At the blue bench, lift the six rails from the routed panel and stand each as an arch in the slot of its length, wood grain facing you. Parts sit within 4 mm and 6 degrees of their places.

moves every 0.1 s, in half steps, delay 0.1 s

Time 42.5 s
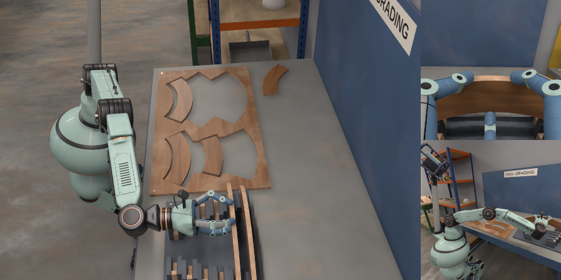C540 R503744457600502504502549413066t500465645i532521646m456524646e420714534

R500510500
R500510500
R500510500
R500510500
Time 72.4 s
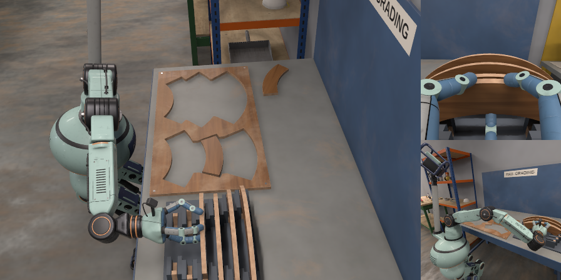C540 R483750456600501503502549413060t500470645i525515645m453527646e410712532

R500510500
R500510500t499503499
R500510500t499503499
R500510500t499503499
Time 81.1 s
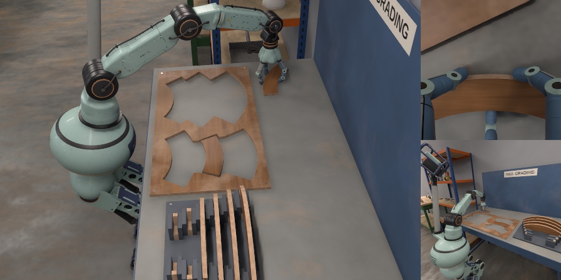C540 R549778675500600500576500565069t500459646i535517646m459524646e469696645

R498500500i487498497m518488496
R494498503500496500500i489503498
R492494503500494500500t500507498i488504498m518487496
R494482501
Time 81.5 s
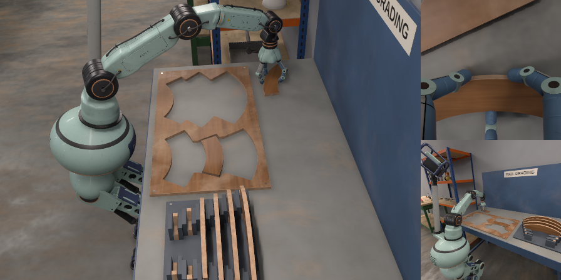C540 R548778675500600500574500567066t500461646i533516645m458524646e468694646

R498470500500498500500
R500456500
R500448498500500502500i489504498
R495444483503504504500
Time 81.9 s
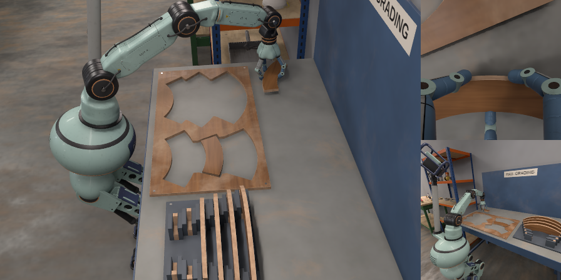C540 R548769675500600500574500567066t500462645i532517645m457524646e467692645

R492442461505510503500
R485448430509518507500
R479458406514524510500
R477464390518528511500t499505499i489504498
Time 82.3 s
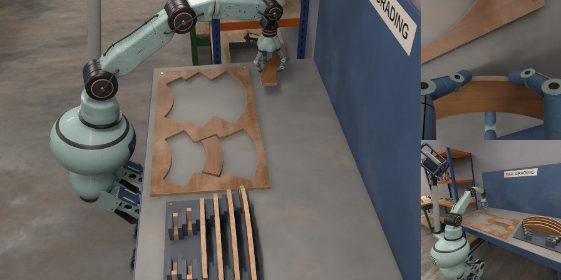C540 R545759664496600506580500560066t500462645i531518645m457524646e464683636

R476468388520528513500
R474472389520528513500
R472476387522530511500t499505499i491504499
R468478390521530507500
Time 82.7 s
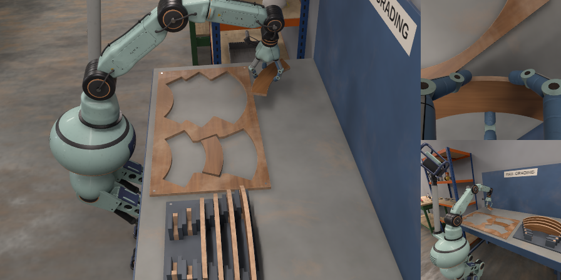C540 R540752640490597523591500541067t500462645i531518645m456524646e459675621

R466478388521530507500
R466480390521530507500
R466482390521532505500
R462484391521532503500
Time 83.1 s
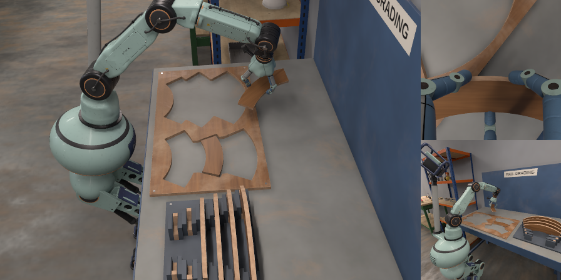C540 R532747613495590543599499514067t500462645i531518646m456524646e453669608

R460482389521532503500
R461484393520532501500
R459484393522532499500
R457484391522532497500
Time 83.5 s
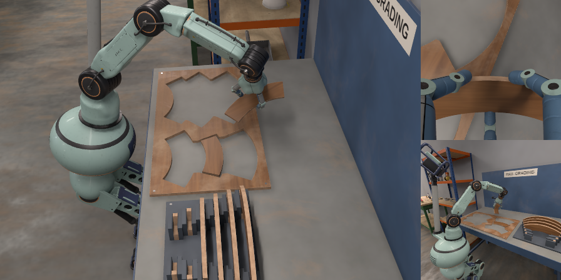C540 R525744592506583556600499492067t500462645i531518646m456524646e446667596

R457486393520534497500
R455486394520534497500
R453486394522534497500
R453486394521536495500
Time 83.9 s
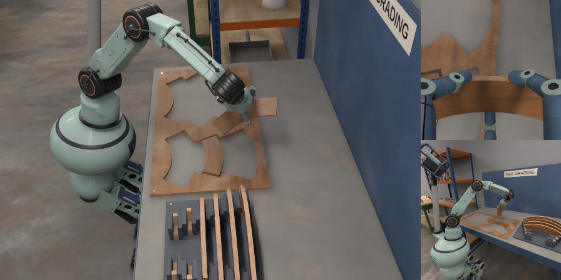C540 R515740568524572565594500466067t500462645i531518646m456524646e440667584

R451488394519536493500
R449486397519536491500t499505499m522489495
R450488399519536491500
R450488401519534491500
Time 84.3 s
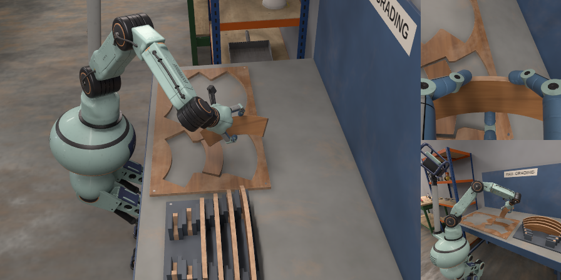C540 R504736542549559565579502439067t500462645i531518646m456524646e432669573

R448488401520536489500
R448488403519536489500
R448490403519536489500
R448490403518536487500
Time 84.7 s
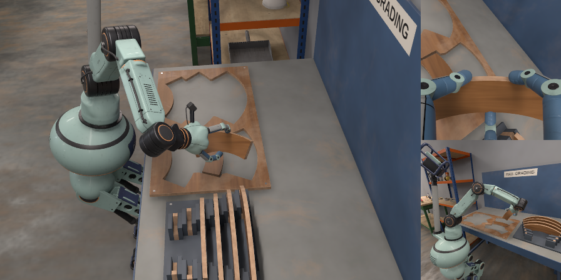C540 R494734522567546558562507422067t500462645i531518646m456524646e424672562

R448492403518536487500
R449492405518536487500
R449494407518536487500
R451498409520536487500
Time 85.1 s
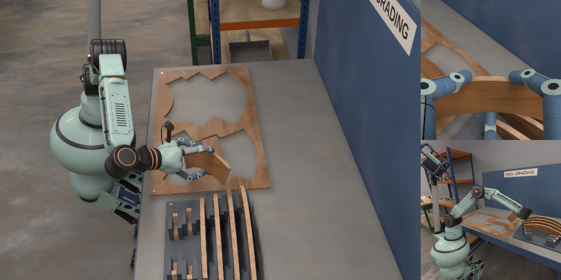C540 R483731500585532542540514409067t500462645i531518646m456524646e415678552

R453502408520534485500
R460508411522534484500
R464514411524534486500
R474524413526530486500
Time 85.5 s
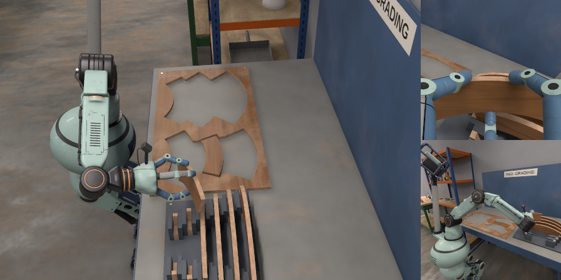C540 R473732479596517522517527405067t500462645i531518646m456524646e408686544

R485536419528526485500
R500546425528522483500
R510548438524516486500
R513544453513510492500
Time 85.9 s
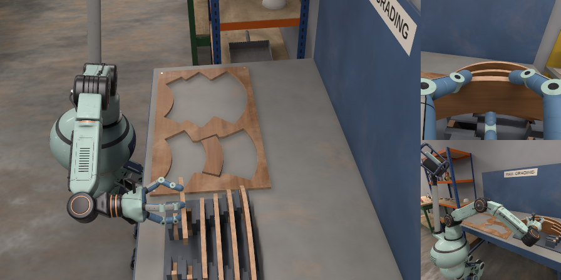C540 R471740461600503507505545411067t500462645i531519646m456525646e405702535

R511534466
R507520483
hold
hold
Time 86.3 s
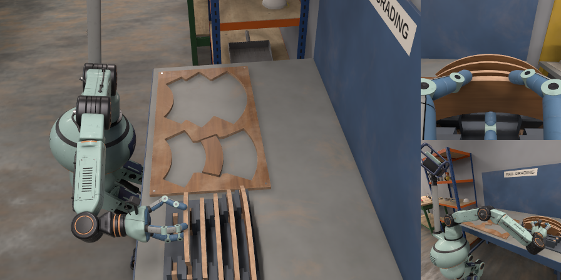C540 R473746455600500504503548413067t500462645i531519646m456525646e405709532

hold
R500500500
R500504500
R500508500502500500500
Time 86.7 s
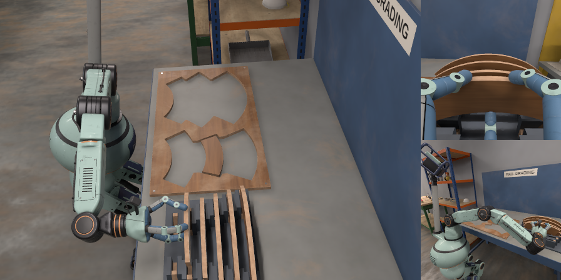C540 R473746455600501504503548412067t500462645i531519646m456525646e405709532

R502512500
R502512500502502500500
R502510500
R500508500
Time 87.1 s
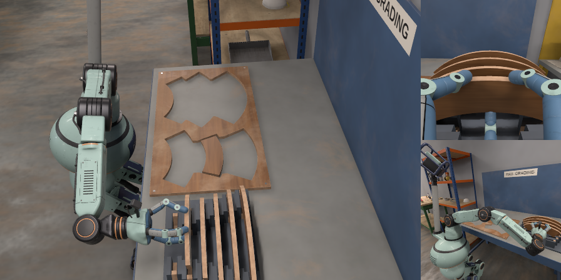C540 R473749455600500503502549413067t500462645i531519646m456525646e406710532

R500510500
R500510500
R500510500t499504500i490503498
R500510500
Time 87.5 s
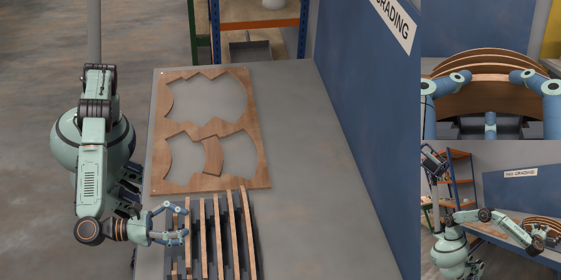C540 R473752455600500503503550413067t500462646i531519646m456525646e406712531

R500510500
R500510500
R500510500
R500510500
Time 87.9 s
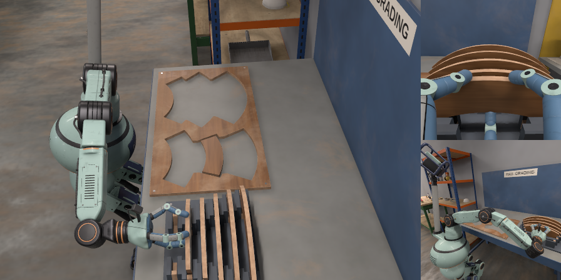C540 R473754455600500503503550413067t500462646i531519646m456525646e406713531

R500510500
R500510500
R500510500
R500512500
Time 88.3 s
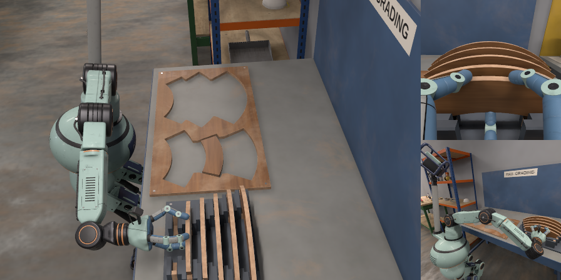C540 R473756455600500503503550413067t500462646i531519646m456525646e406715530

R500512500
R500508500
R500498500
hold
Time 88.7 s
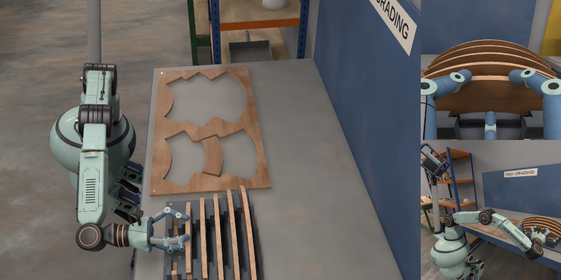C540 R473757455600500503503550413067t500462646i532518646m457524646e405716530

R500500500
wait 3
Rt500502499i495501499m511494499
R496500499t500501500i499500500m500500501
R480500499t500498500i502501500m498501500
R464494500t500496500i504503500m497502500
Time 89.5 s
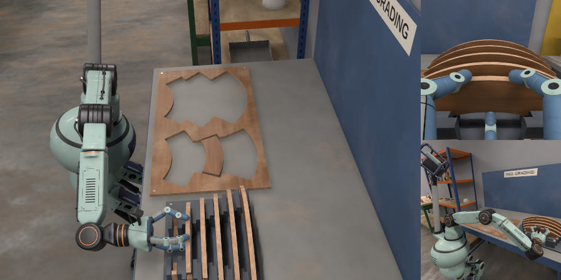C540 R472757455600500503503550413068t500462646i532518646m455525647e405715530

R453468499t500486500i513508500m492505499
R452442506499498506500t500485500i514508500m493504500
R472434529502494526500t500489500m498502500
R495436556504492548500i505503500m504498500
